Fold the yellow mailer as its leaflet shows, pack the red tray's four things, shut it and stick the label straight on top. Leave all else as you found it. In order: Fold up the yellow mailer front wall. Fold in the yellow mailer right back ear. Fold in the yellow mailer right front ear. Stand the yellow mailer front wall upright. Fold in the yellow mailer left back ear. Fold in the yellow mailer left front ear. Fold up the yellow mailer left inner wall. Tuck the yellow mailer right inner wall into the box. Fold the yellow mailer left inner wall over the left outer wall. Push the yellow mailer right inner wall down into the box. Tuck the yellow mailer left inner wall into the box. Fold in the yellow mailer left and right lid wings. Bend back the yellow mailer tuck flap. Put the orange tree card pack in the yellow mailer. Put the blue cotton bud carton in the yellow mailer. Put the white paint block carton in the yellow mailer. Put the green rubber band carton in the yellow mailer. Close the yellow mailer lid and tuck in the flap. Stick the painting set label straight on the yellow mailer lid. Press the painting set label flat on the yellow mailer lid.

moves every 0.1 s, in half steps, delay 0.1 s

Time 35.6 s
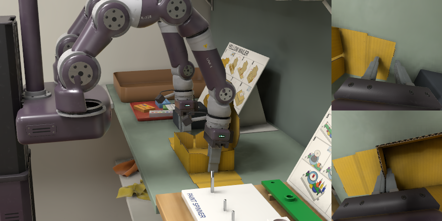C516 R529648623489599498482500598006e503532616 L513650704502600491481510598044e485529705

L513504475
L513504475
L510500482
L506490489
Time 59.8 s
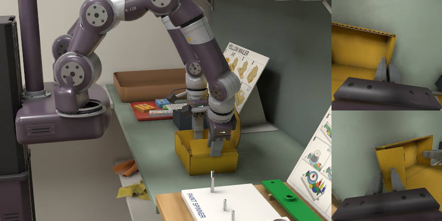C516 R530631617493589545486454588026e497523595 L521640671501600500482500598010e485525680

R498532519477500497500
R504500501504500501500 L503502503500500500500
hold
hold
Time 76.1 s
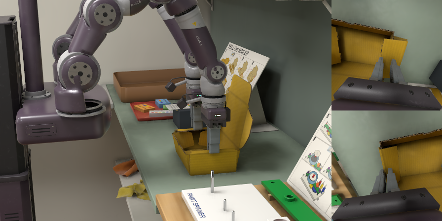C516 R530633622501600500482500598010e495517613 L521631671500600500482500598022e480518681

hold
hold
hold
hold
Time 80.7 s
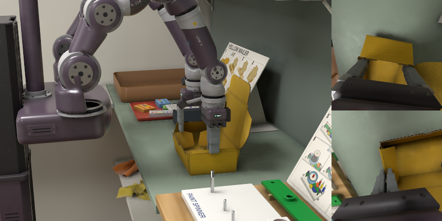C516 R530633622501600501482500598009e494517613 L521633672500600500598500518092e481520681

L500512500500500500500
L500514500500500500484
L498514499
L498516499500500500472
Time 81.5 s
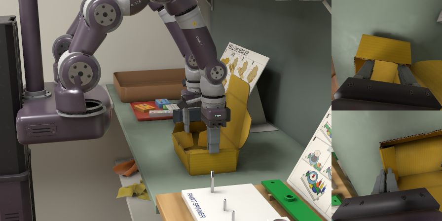C516 R530633621501600500482500598009e495517613 L522634671502600500598498518064e481520681

L492500501
L492488504499500504529
L496486502
L500490500
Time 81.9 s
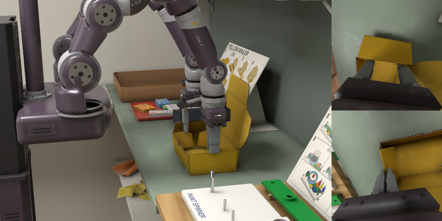C516 R530633622501600500482500598009e494517613 L521633672501600500598499517075e481520681

L500498500500500503500
R496514499 L500502500
R496510499 L500510500
R496504499 L497516500
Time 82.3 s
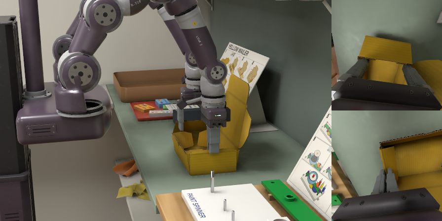C516 R530633622501600500482500598008e494517613 L521632672500600500598500518093e480519681

L497514500
R497504500499502502510 L497510500
R497504500499502502508
hold
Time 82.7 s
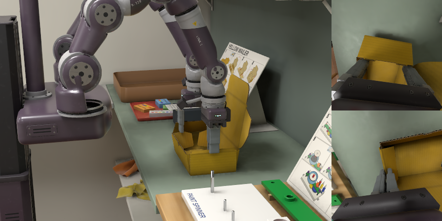C516 R530633622500600500482500598018e494517613 L521634672499600500598501518092e481520681

hold
R497500500
R496476499
R497452497504500501507
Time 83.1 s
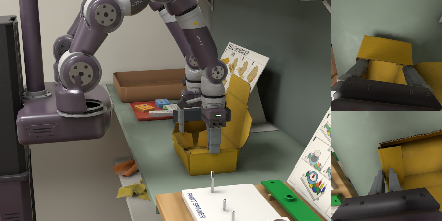C516 R530633622500600500482500598017e494517613 L521634672500600500598500518092e481520681

R500462487520500504500
R503490474539500509517
R504506467549500509500 L493510499
R507508467552500509509 L493512499500500500484
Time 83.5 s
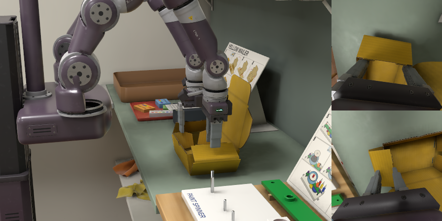C516 R530627619497599513483486598033e492514607 L521634672500600500598500518092e481520681

R505506468551498508500 L493514499
R506506471549498506510 L493514499500500500479
R504504483532500502500
R501502493512500502500
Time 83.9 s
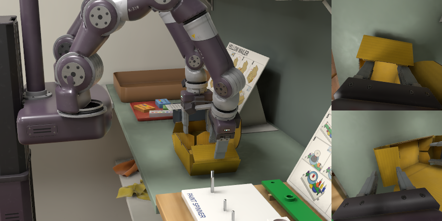C516 R532629612490587548484451586052e498522591 L521635671500600500598500518062e481521681

hold
R497498503
hold
hold
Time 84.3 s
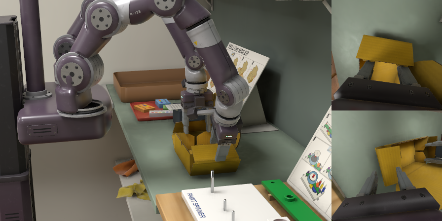C516 R532629611490585552484447583052e499524588 L521635671501600500598499518062e481520681

R496518505
R494534513498500499497
R494530521
R491514526
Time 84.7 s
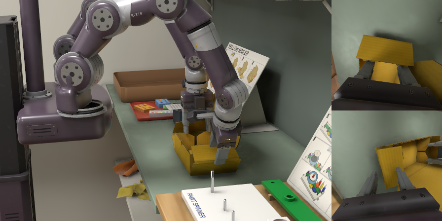C516 R532633612490585552484447583050e501526589 L521635671501600500598499518062e481521681

R492504529485500496500
R492498529469500493492
R492496529462500492500 L493508502
R492498529461500494492
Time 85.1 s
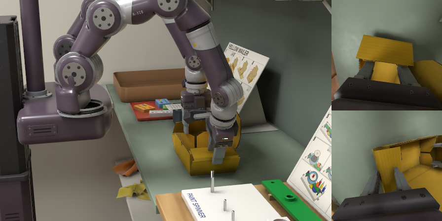C516 R530635617492590543483456588041e500524596 L521635671501600501598499518062e481520681

R494502523461500494500
R495506519461500494495
R497508510462500492500
R497506503462500492497
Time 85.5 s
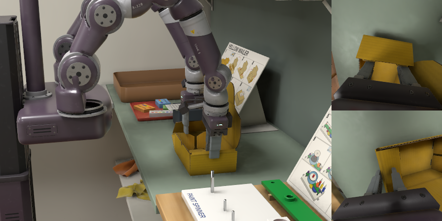C516 R529635622496599516482483597029e497519608 L521635671501600500598499518062e481521681

R498504499462500492500
R500502497464500494500
R502502491475500495500
R500502487491500498490
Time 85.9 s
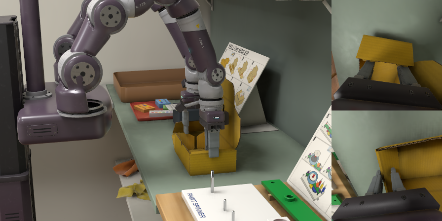C516 R529636622502600491482510598026e496519618 L521635671501600500598499518062e481520681

R499502489507500501490
R498502496517500504492
R497500497519500505484
R498500499516500503500
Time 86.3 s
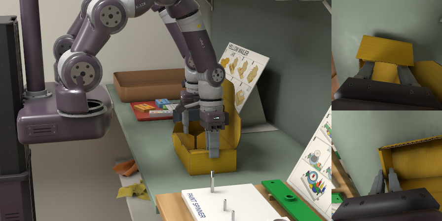C516 R530637621502600493481508598010e496519617 L521635671501600500598499518062e481520681

R500500497507500501500
hold
hold
hold
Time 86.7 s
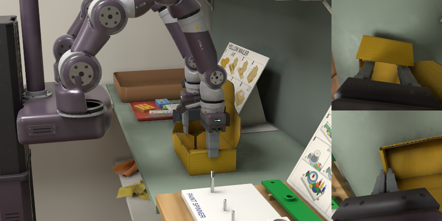C516 R530637621500600500481500598008e497519614 L521635671501600500598499518063e481520681

hold
R500508497500500500508
R500518497
R500526497
R500530497499500502508
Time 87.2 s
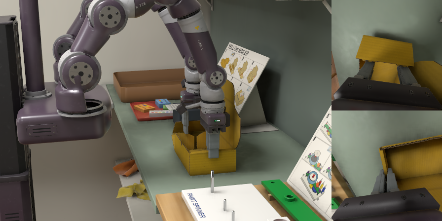C516 R530637621501600500481500598009e497519614 L521635671501600500598499518062e481521681

R497528497
R497522497
R497520497502500501500
hold
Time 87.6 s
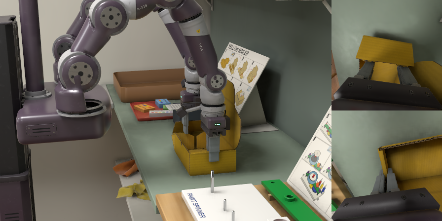C516 R530639621501600499481501598010e499521614 L521635671501600500598499518062e482521681

hold
hold
R497512497
R497506497
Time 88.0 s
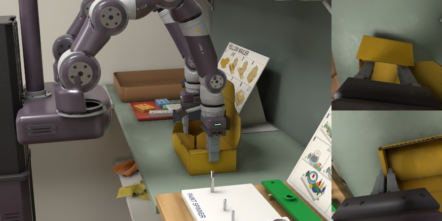C516 R530640621501600500481500598010e499521614 L521635671501600500598499518062e482521681

R497504497
R497504497499500502512
hold
hold
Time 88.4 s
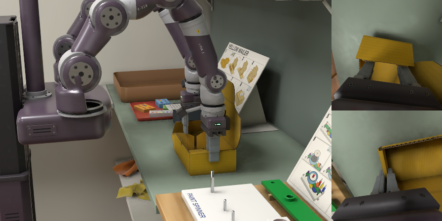C516 R530640621501600500481500598010e498521614 L521635671501600500598499518062e481521681

hold
hold
hold
hold
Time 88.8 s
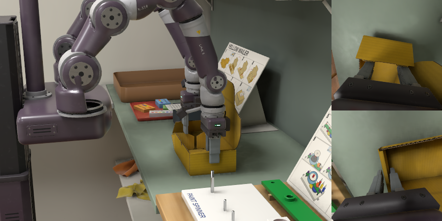C516 R530640621500600500481500598022e499521614 L521635671501600500598499518062e481521681

hold
R499460502
R499430504
R499444507
R498480506
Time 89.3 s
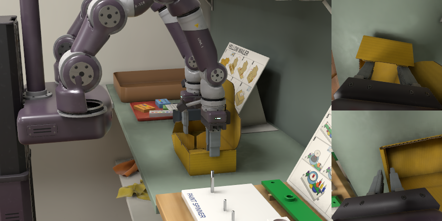C516 R530633621501600500481500598022e495516613 L521635671501600500598499518062e481520681

R499498504
hold
R499498502
R499498502500500500479
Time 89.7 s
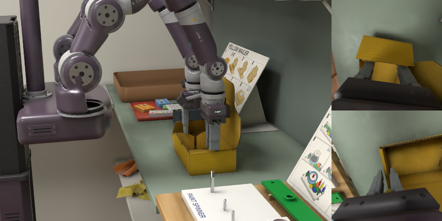C516 R530631622500600500481500598022e494515614 L521635671501600500598499518062e481520681

hold
hold
hold
hold
R497508500
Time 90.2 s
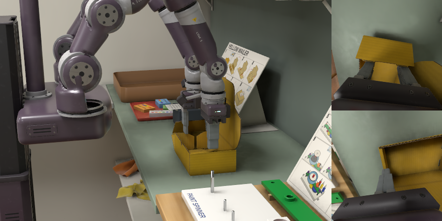C516 R530631622500600500481500598000e494515614 L521635671501600500598499518062e481520681

R497518500
R497522500
R498520499
R498520499
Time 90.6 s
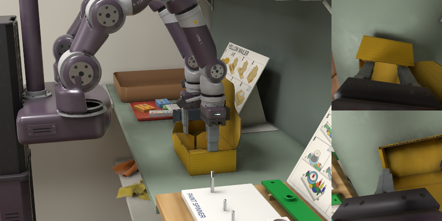C516 R530633622501600500481500598000e495516614 L521635671501600500598499518062e481521681

hold
hold
hold
hold
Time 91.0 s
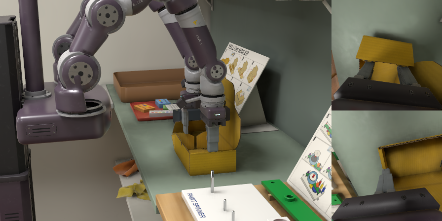C516 R530633622501600500481500598000e495516614 L521635671501600500598499518062e482521681

L497500500
L498488496
L498470480
L495454468499498502500
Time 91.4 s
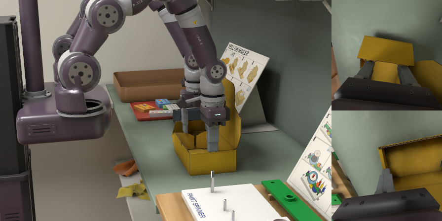C516 R530633622500600500481501598000e495516614 L520633671500600500598500518063e481520681

L492450475496484502500
L489454491492466504500
L488468511486444504500
L493480525481428505495
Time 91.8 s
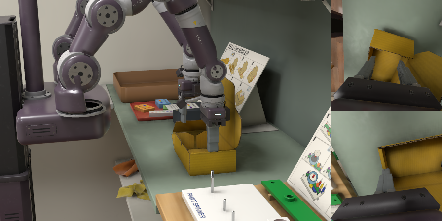C516 R530633622501600500481500598000e495516614 L518623667499600496594502534063e476514680

L495488532478420508500
L496492530478420508497
L496500527477420509500
L499506527474422513500
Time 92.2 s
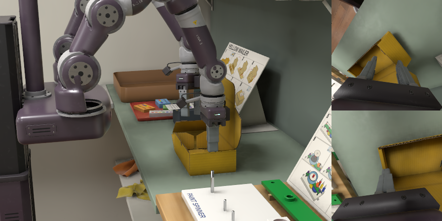C516 R530633622501600500481500598000e495516614 L517621673501598480560515578055e473511688

L500518526468426518500
L504530524464428519500
L507538523460430521500
L505538522461436520497
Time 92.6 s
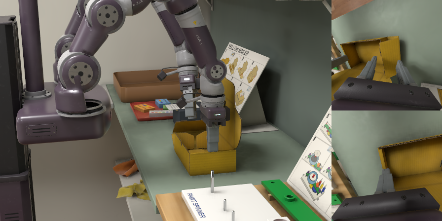C516 R530633622501600500481500598000e495516614 L517626679506591459509540591055e476514698

L504524514476460511500
L502510504492484504500
hold
hold
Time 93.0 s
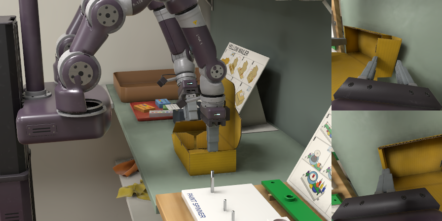C516 R530633622501600499481501598000e495516614 L518630682510585448484553583052e479520706

hold
hold
L502516507484500497500e518526525
L502532510470500496508e529552550
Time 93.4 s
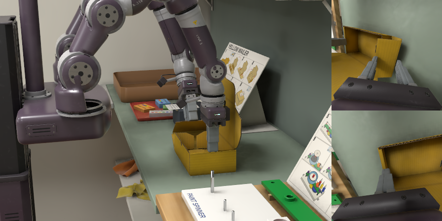C516 R530633622501600500481501598000e495516614 L518630681511584447484554583052e479520706

L504538501468500495500e532564547
L506534487474500494500
L504520483485500496500
L502508491
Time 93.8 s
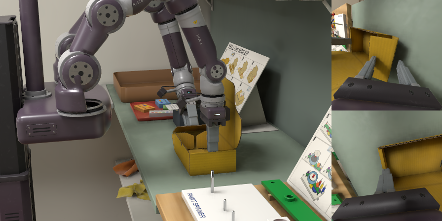C516 R530633622500600499481501598000e495516614 L519637681513571431487570570060e485531714

hold
L501500498
hold
hold
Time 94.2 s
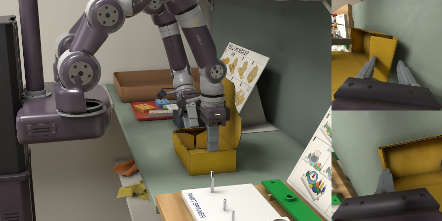C516 R530633622501600500481501598000e495516614 L519638681513571431487571570060e486533714

hold
hold
L503500497
hold
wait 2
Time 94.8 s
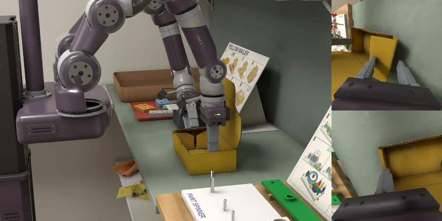C516 R530633622501600500481501598000e495516614 L519638681513571431487571570060e486533714

L503494487506500502500
L505488478516500503490
L506488477527500504500
L505492478536500506494
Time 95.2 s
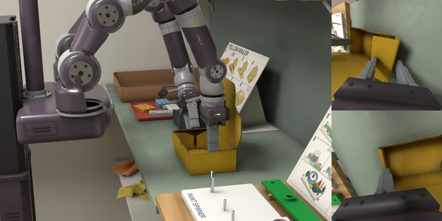C516 R530633622501600499481501598000e495516614 L519636678513576436486565575050e485530711

L505494478539500509500
L506496477539500509493
L506498477539500509500
L507500475541500507492
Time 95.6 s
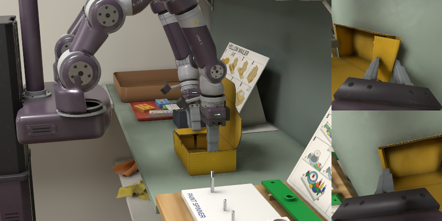C516 R530633622501600499481501598000e495516614 L520635674507591459483542589041e483523698

L507504475539500506500
L506508479539500506495
L504510488538500508500
L503508497538500508497
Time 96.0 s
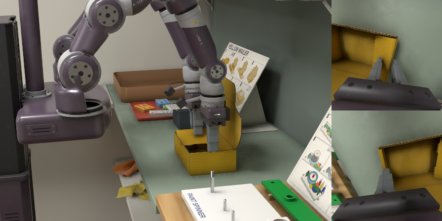C516 R530633622501600500481501598000e495516614 L521636669503599486481514597029e483520685

L503506503541500507500
L503504503539500506500
L501504508525500505500
L498504512507500501490
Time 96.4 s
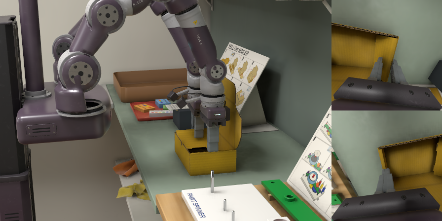C516 R530633622501600500481501598000e495516614 L521637670498599513481487597026e484523675

L498504512491500498490
L499504504481500498492
R497518500 L499504502480500499492
L500504500484500497494
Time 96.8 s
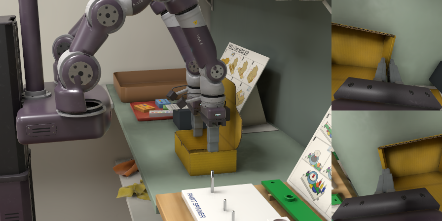C516 R530633622501600499481501598000e495516614 L521637671499600505481495598011e484522677

L500504500491500498495
L500504500497500500495
L500504500502500501495
hold
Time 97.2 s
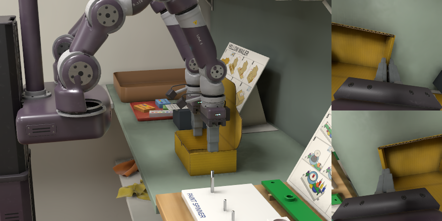C516 R530633622501600499481501598000e495516614 L521637671500600499481501598009e484521680

hold
hold
hold
hold
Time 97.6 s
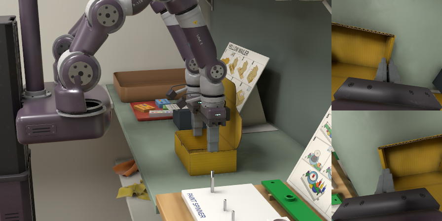C516 R530633622501600499481501598000e495516614 L521637671500600500481500598009e484522680

hold
hold
L500500500497500500500
L500498500494500501500
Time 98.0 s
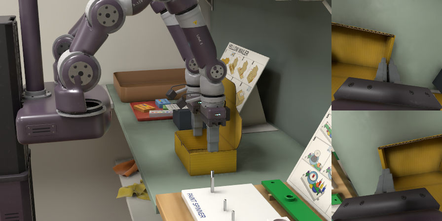C516 R530633622501600499481501598000e495516614 L521637671500600500481500598009e484522680

hold
hold
hold
L500498500
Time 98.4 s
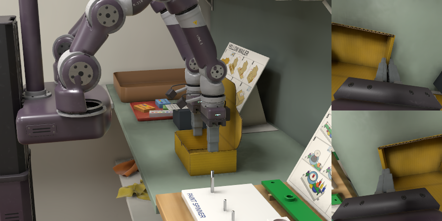C516 R530633622501600499481501598000e495516614 L521637671500600498481502598008e484521681

hold
hold
L500498500500500500510
L500498500500500500509
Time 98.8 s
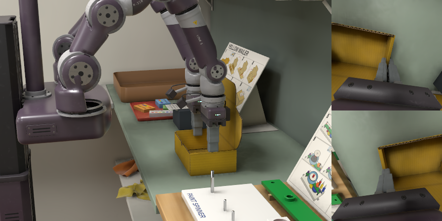C516 R530633622501600499481501598000e495516614 L521637671500600498481502598008e484521681

hold
hold
L499504502506500502497
L499506502517500504496
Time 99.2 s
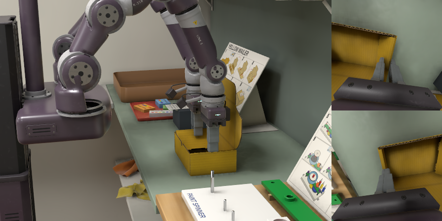C516 R530633622501600499481501598000e495516614 L521636671501600498481502598015e484521681

L500508500526500506500
L500510500529500506503
L502508501525500505500
L502506501513500503492
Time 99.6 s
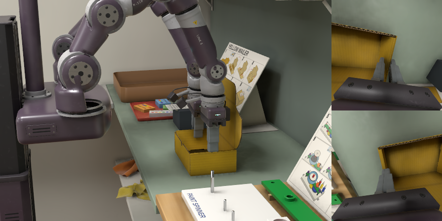C516 R530633622501600499481501598000e495516614 L521638671497599515481484597017e485524675

L502504501504500501482
hold
hold
L501504498498500499500
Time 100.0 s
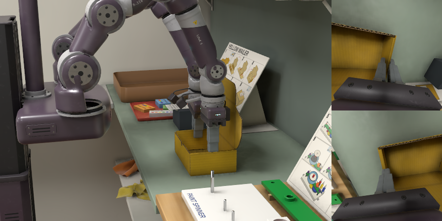C516 R530633622501600499481501598000e495516614 L521638671496598518481482596012e485525674

L500502497491500498500
L501502496483500496500
L500502497478500495500
L500502497478500495500
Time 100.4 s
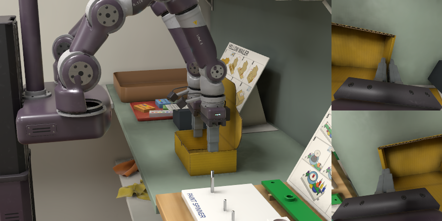C516 R530633622501600499481501598000e495516614 L521638671498600508481492598010e485523676

L500502497487500497500
hold
hold
hold
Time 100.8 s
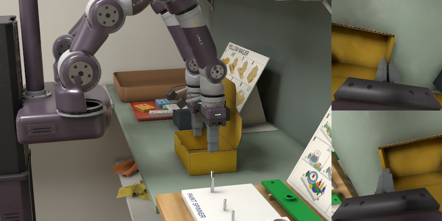C516 R530633622501600499481501598000e495516614 L521637671500600500481500598008e484522680

L500500497510500503500
L501500498520500504500
L503500497
L503502497509502502500
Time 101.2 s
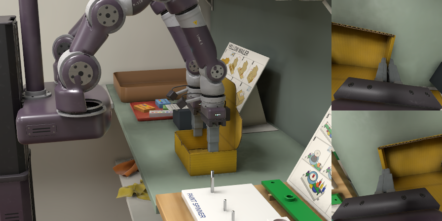C516 R530633622501600499481501598000e495516614 L521637671499600507481493598008e484522678

hold
hold
hold
L503508497500500500508
